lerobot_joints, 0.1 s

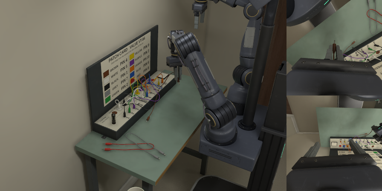R joints -40 8 -40 66 -16 108 -9, 393 -308 463, -1 0 -100, -10 100 0, 100. L joints -28 38 20 86 -24 85 18, 378 -25 249, -15 12 -98, 63 78 0, 11. Torso joints 517. Base. Camera -248 1397 1110, 43 -73 -53, -86 -51 0
{"right_j1.pos": -40.5, "right_j2.pos": 7.9, "right_j3.pos": -39.7, "right_j4.pos": 65.9, "right_j5.pos": -15.6, "right_j6.pos": 108.0, "right_j7.pos": -9.4, "right_grip.pos": 91, "left_j1.pos": -27.9, "left_j2.pos": 38.1, "left_j3.pos": 20.3, "left_j4.pos": 86.1, "left_j5.pos": -24.0, "left_j6.pos": 85.3, "left_j7.pos": 17.6, "left_grip.pos": 10, "t1.pos": 516.5, "forward.pos": 0.0, "left.pos": 0.0, "turn_left.pos": 0.0}

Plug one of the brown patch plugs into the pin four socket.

{"right_j1.pos": -40.5, "right_j2.pos": 7.9, "right_j3.pos": -39.7, "right_j4.pos": 65.9, "right_j5.pos": -15.6, "right_j6.pos": 108.0, "right_j7.pos": -9.4, "right_grip.pos": 91, "left_j1.pos": -29.6, "left_j2.pos": 31.8, "left_j3.pos": 21.3, "left_j4.pos": 86.3, "left_j5.pos": -23.3, "left_j6.pos": 83.5, "left_j7.pos": 20.5, "left_grip.pos": 0, "t1.pos": 516.5, "forward.pos": 0.1, "left.pos": 0.0, "turn_left.pos": 0.0}
